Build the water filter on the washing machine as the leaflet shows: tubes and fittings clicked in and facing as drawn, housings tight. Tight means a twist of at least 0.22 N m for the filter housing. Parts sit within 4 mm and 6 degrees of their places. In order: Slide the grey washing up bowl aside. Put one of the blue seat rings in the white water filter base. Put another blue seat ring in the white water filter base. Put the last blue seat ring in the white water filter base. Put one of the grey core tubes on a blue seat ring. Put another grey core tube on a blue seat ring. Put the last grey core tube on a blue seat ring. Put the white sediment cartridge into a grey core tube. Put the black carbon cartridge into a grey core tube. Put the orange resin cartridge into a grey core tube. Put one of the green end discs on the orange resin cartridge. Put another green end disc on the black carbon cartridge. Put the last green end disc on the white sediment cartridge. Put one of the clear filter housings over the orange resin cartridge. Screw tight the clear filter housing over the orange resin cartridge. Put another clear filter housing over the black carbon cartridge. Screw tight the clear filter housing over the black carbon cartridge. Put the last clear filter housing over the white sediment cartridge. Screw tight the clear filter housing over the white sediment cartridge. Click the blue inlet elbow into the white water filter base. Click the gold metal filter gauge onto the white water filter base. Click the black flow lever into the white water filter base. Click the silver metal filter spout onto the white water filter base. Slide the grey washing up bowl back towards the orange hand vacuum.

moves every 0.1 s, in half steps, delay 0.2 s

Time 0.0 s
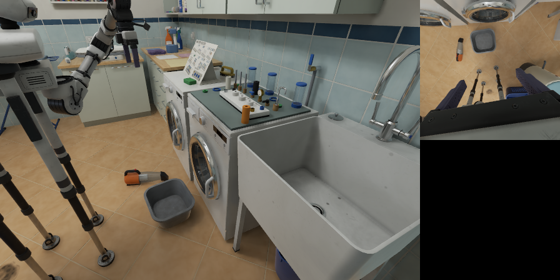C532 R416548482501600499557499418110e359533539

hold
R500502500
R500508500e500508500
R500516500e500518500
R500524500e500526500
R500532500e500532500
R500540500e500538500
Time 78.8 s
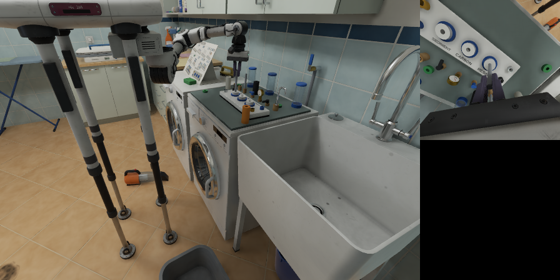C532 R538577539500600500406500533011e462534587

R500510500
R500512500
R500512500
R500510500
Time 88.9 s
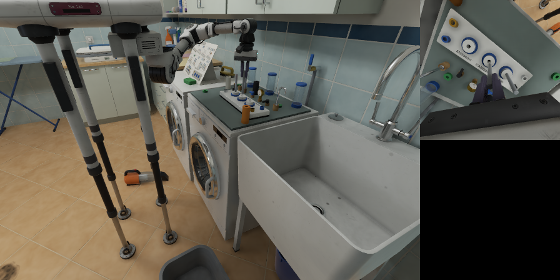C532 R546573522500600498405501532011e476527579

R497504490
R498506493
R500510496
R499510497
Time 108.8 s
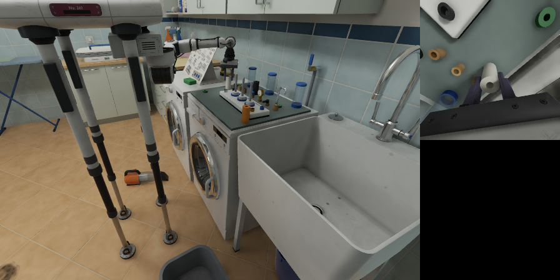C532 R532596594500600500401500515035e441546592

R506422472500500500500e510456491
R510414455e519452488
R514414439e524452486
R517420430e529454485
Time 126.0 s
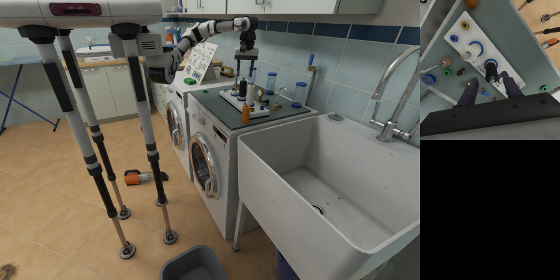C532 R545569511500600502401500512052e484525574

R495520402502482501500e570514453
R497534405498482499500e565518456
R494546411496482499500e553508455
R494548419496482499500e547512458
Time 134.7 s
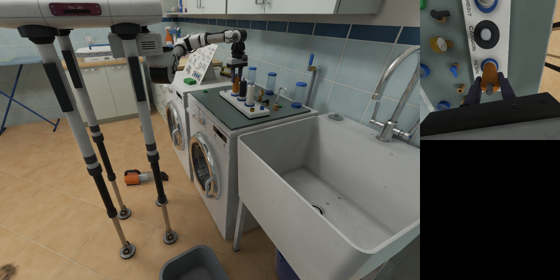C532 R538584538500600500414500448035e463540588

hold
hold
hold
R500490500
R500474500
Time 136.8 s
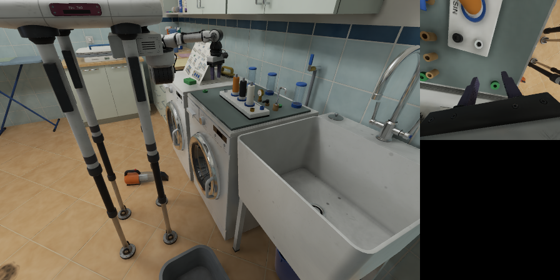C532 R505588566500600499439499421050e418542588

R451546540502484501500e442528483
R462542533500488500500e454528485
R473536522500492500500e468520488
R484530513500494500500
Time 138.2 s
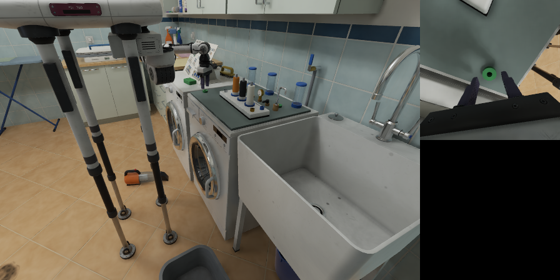C532 R492606577500600500451500413050e402554584

R500514500
hold
hold
hold
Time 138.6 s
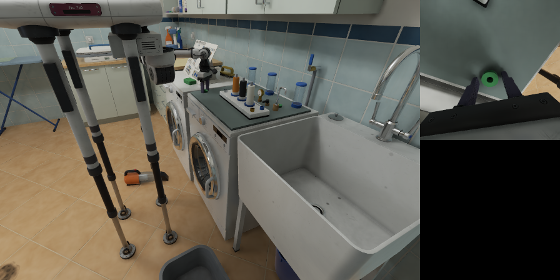C532 R492611577500600500451500413050e402556584

R500500500500500500460
R500500500500500500460
R500500500500500500460
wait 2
R500500500500500500465
hold
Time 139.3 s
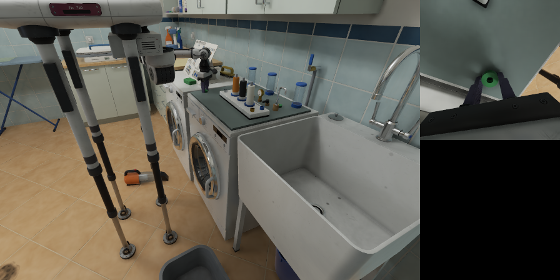C532 R492611577500600500451500413034e402556584

hold
R503494499
R503480497
R513468488500496500500
R530458477500492500500e534468512
R545452463502488501500e555458518
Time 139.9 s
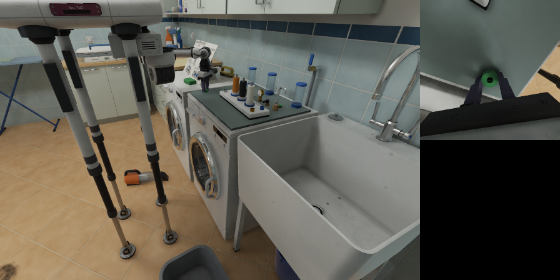C532 R493608577500600500451500413033e403554585

R558446453502486501500e572456520
R564440449500486500500e579452516
R564436449498484499500
R562432448498484499500
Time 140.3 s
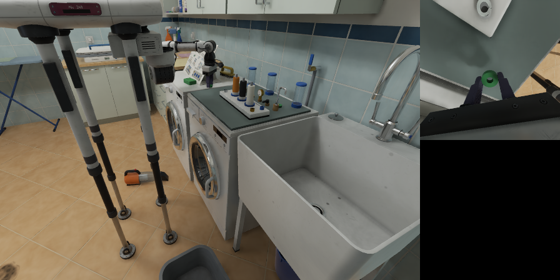C532 R503597568499600501459501409033e418544589

R561430450500486500500
R562430453500486500500e577444492
R562434453500486500500e578444486
R561442450500486500500e576452483
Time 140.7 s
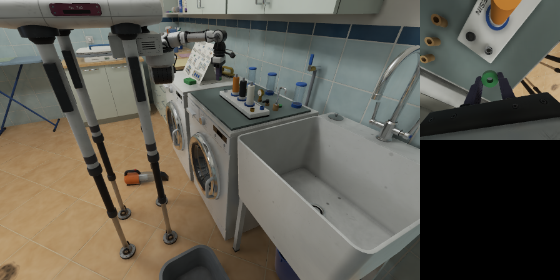C532 R517582557499600500470500405033e436532589

R561454450500488500500e573460480
R555468454501490498500e568478484
R545482459501492498500e564504494
R534494466500494500500e555514497
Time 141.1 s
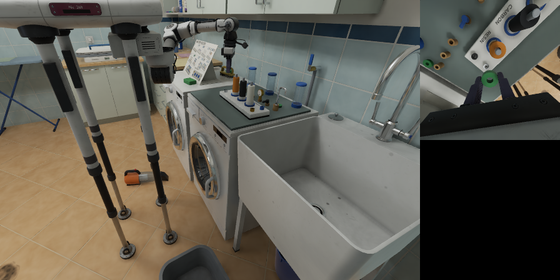C532 R530570546499600500480500402033e452524585

R526504475
R514506486500498500500
R505502493
R501502498
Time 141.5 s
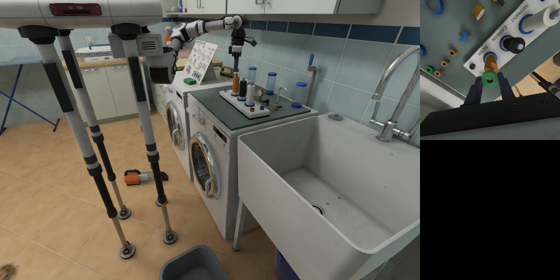C532 R537569539499600500483500401033e461526584

hold
hold
hold
hold
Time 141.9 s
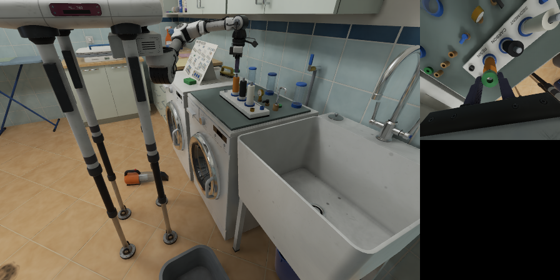C532 R538570538499600500484500401033e461526584

R501504503499500497500
R501508503
R500510500498500499500
R500510500
R500510500
R500512500
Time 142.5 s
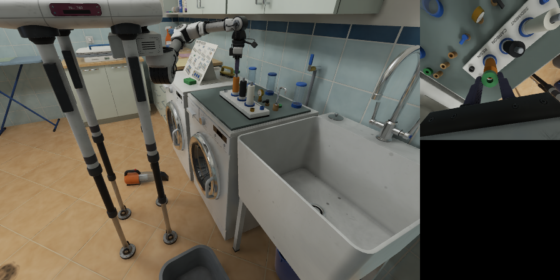C532 R538571539500600499484499401033e461527585

R500512500
R500510500
R500510500
R500510500
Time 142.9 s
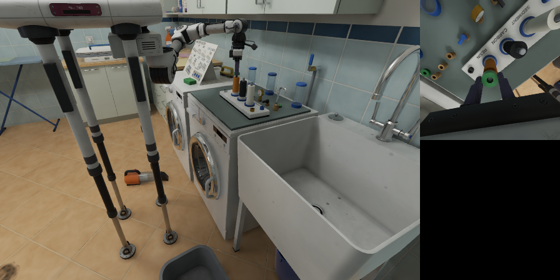C532 R538574539500600499484499401033e461529585

R500510500
R500512500
R500512500
R500510500
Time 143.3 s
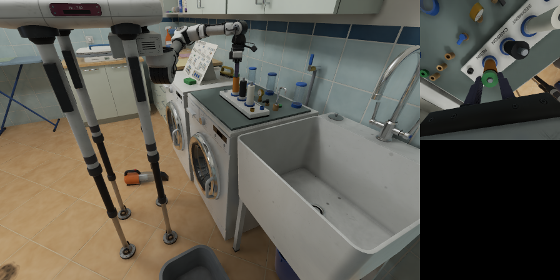C532 R538576539500600499484499401033e461530586

R500500500
hold
hold
hold
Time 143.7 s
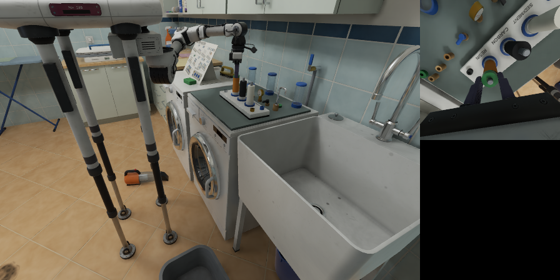C532 R538577539500600499484499401033e461530586

hold
hold
R500500500500500500517
hold
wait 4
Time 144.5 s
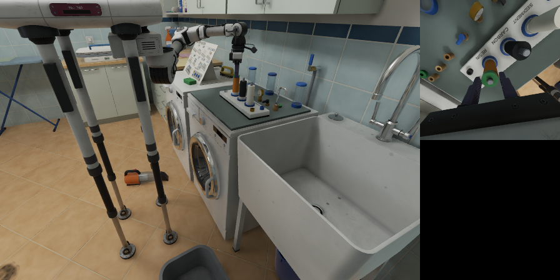C532 R538577539500600499484499401051e461530586

hold
R500488500
R500474500
R500468504
R503470514503498499500
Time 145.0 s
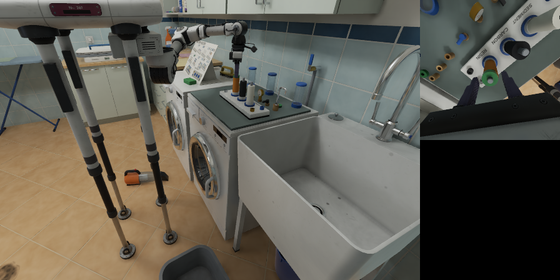C532 R538574539500600499484499401050e461529585

R508480531502494501500
R514488550500488500500
R517500570499484502500e488502504
R521508587499482502500e488504504
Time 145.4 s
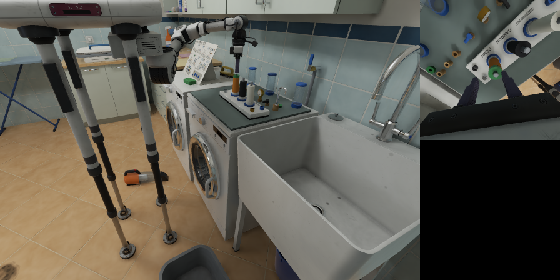C532 R539569545500600500489500401050e460528585

R523516594500480500500
R523522594502480501500
R521530593502480501500
R519538592500480500500e502520507
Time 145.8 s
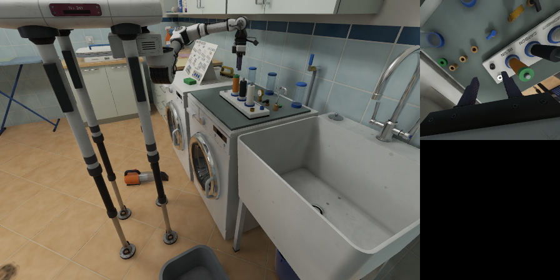C532 R544572565499600499503500400050e458531586

R517544592501480498500e502520507
R516548589503482499500e504526508
R516552585503482499500e508530507
R516556583501482498500e511532506
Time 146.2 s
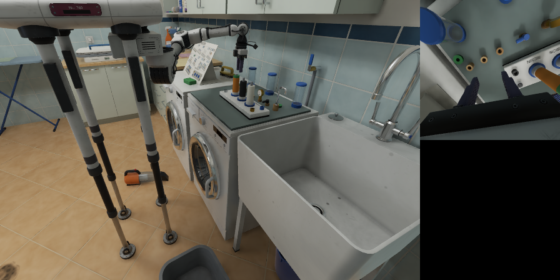C532 R548582585499600499518500402050e459536588

R515556576501484498500e513530505
R512554566501484498500
R510548553503488499500
R506544541503492499500
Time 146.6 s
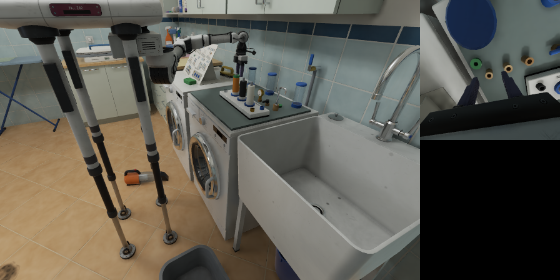C532 R551594602500600499530499405050e462543589

R505538527501494498500
R503530514
R502518505
hold
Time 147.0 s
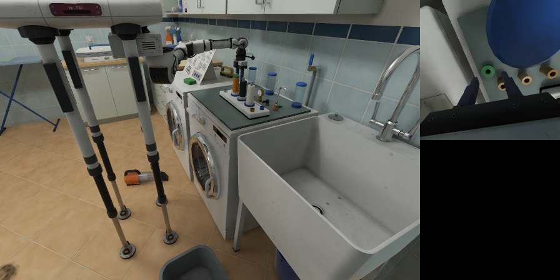C532 R552602608500600499535499406050e463548590

R500502500
hold
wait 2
R499512502502498501500
R499526504e497506501
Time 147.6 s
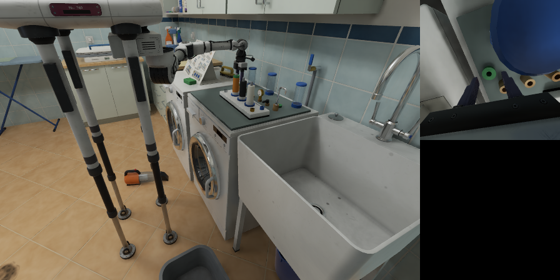C532 R552603608500600500535500406050e463549590

R499532504e499510502
R497528501e499510502
R500524500
R500518500
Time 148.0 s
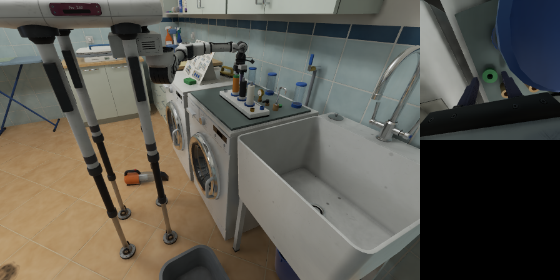C532 R552608609500600501536501407050e463551590

hold
hold
hold
R501500498500500500460
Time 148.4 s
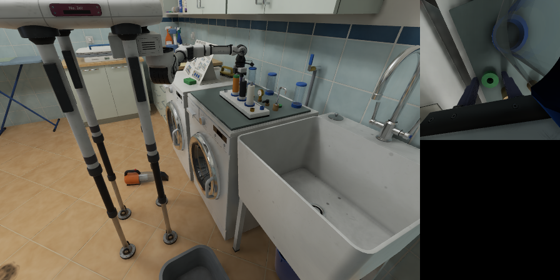C532 R552611609500600501536501407050e463552590

R500500500500500500460
R500500500500500500460
R500500500500500500460
R500500500500500500466
R500500500
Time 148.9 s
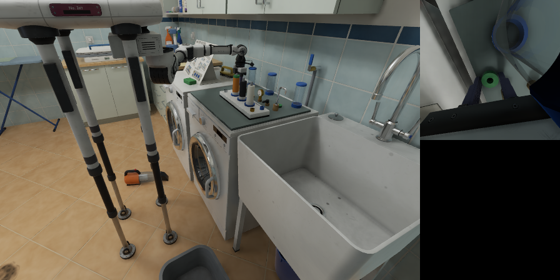C532 R552611609500600501536501407034e463552590

R501492498
R500478496498500499500
R499460487
R496446471
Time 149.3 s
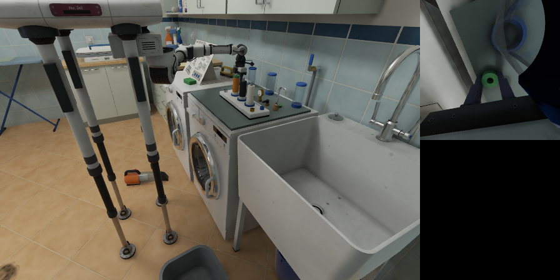C532 R552609608500600500536500407033e463551590

R493436450e491458497
R489432430499498502500
R490434417
R490440411
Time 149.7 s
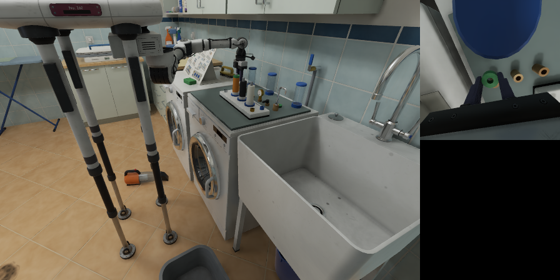C532 R550596598500600500536500407033e460543590

R490444407e495462492
R491446403e500460489
R493450402e507466488
R494456400e511470487
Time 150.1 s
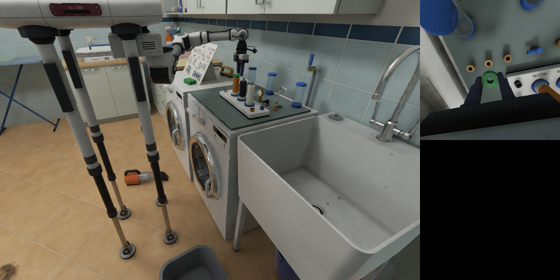C532 R548583578500600500536500407033e459535588

R495460398e516468485
R496464396e521470484
R494470395e526472482
R494474394e531474479
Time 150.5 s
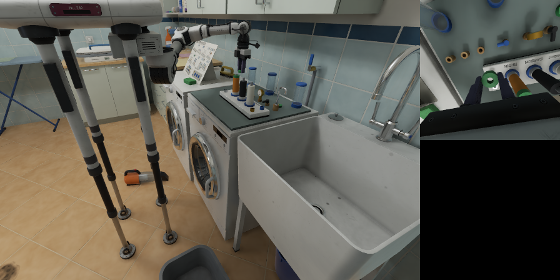C532 R547574556500600500536500407033e462528585

R495480398e540494485
R497484405e547510489
R496492418500502500500
R496496430
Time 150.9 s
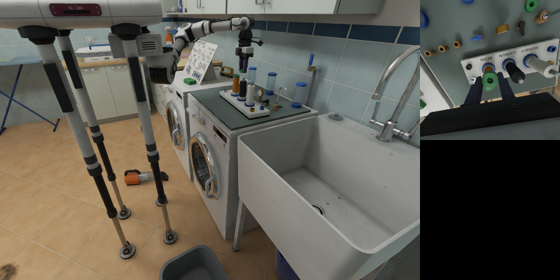C532 R546569533500600500536500407033e470526581

R497500444
R497504461
R499504478
R499502491
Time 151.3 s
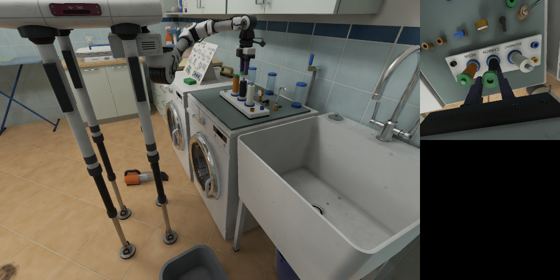C532 R545569521500600500536500407033e476525578

hold
hold
hold
hold
hold
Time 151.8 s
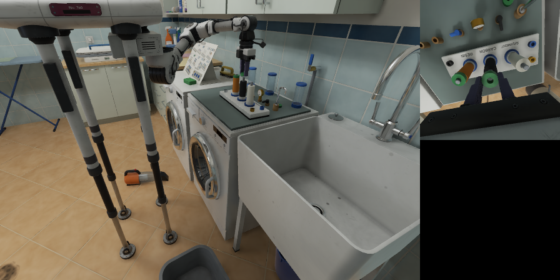C532 R545570520500600500536500407033e476525578

R501504498
R501508498
R503508499
R502508501
R500510500
R498510499
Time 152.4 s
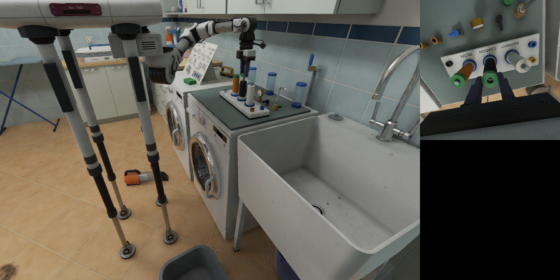C532 R545571519500600500536500407033e477526578

R500510500
R500512500
R500512500
R500510500
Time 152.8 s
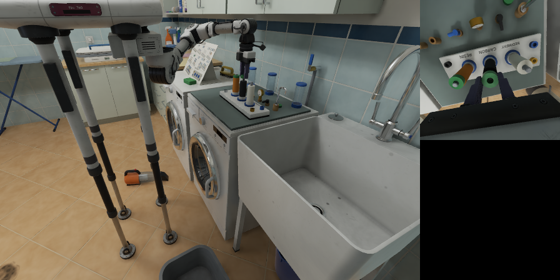C532 R545573519500600500536500407033e477527579

R500510500
R500510500
R500512500
R500510500e498496499
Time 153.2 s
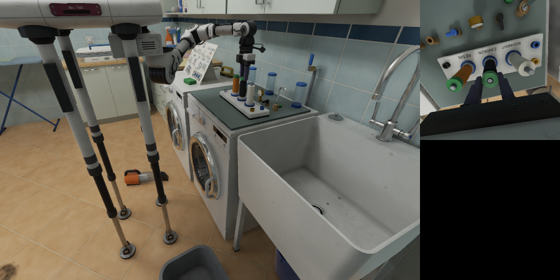C532 R545576519500600500536500407033e477528579

Re499494497
hold
R500502500
hold
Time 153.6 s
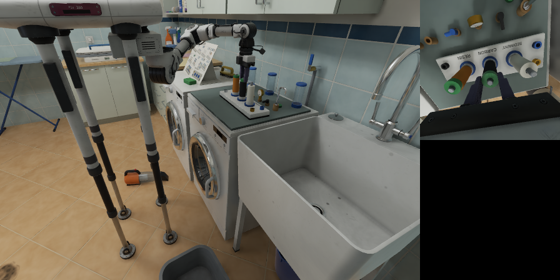C532 R545577519500600500536500407033e477527579

R500502500500500500517
hold
hold
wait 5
R500494500
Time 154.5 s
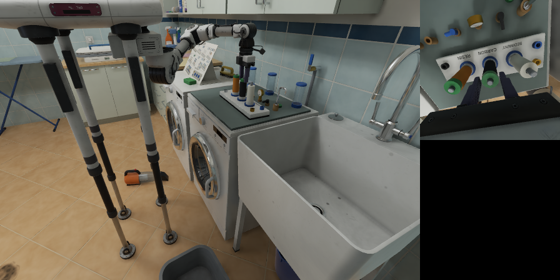C532 R545577519500600500536500407050e477528579

R500478500
R504468500
R511472500
R526484499
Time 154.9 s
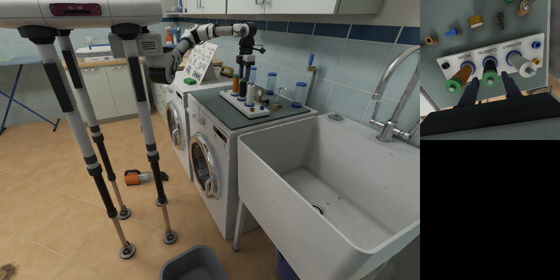C532 R545574519500600500536500407050e477526578

R548498498501500498500
R570508496e548502475
R588516494501500496500e562506465
R599522492e570516460
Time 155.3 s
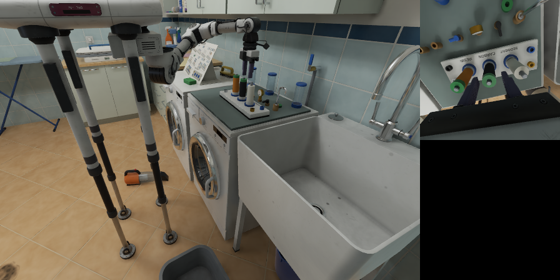C532 R553572519501600500536500407050e484526574

R603532493e574522455
R600542494500498500500e570528453
R593554490e569534451
R583564484500500500500
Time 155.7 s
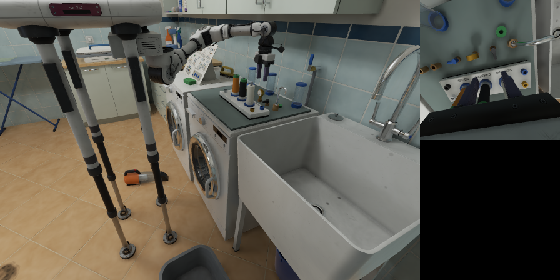C532 R574578518501600500536500407050e500531565

R570570479500502500500
R554570479
R539562482
R526552488e519526483
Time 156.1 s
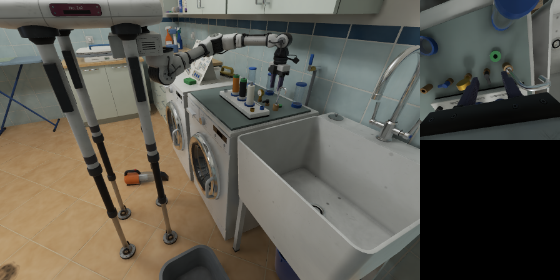C532 R591591514500600500536500407050e512540555

R513542494500500500500e510516491
R505530498
R503514499
hold
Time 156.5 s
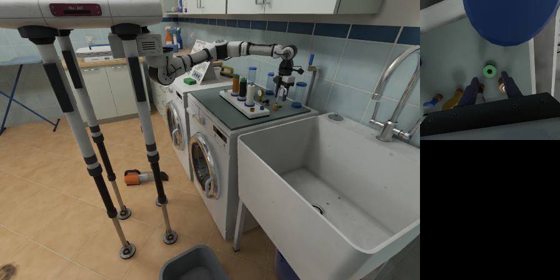C532 R595602512499600500536500407050e515545553

hold
hold
hold
R499520502
R497538503
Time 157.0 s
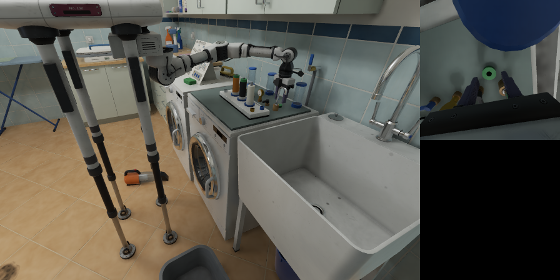C532 R596603511500600500536500407050e515545553

R497540503
R499528502
R501516498
hold
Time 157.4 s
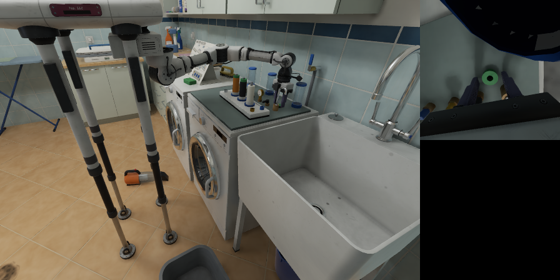C532 R595610512500600500536500407050e515549554

R500500500
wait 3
R500500500498502499460
R500500500498502499460
R500500500500500500460
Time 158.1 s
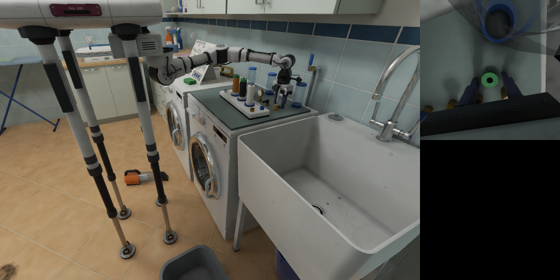C532 R595611512500600500536500407050e515550554

R501500498500500500460
R500500500500500500466
hold
R500492500
